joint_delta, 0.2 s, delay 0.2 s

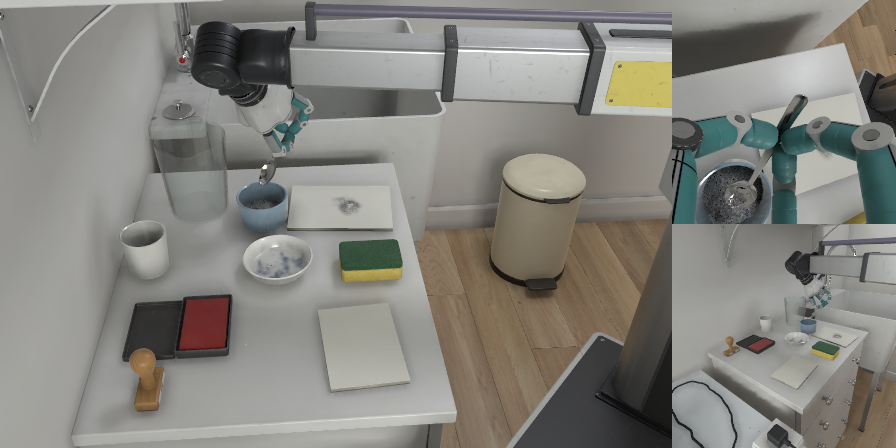R joints 55 157 186 -35 -107 -152, 350 -659 136, -62 -8 -78, -5 100 -6, 4, tips 0 -14 132, 5 4 132, -9 5 132. Torso joints 649. Camera 1058 67 699, -60 -53 -60, -66 75 -1

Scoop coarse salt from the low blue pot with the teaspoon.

R500500500502501500496t500502498i496497497m503499498 T481
